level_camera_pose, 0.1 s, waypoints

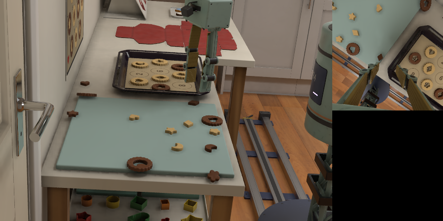R 130 526 1503, -3 100 0, -49 -1 87, 67. Camera 1399, 3 39 92, 100 -7 0
R533632626497600500451499587067

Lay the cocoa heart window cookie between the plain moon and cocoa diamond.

R538633600498600499442499582067
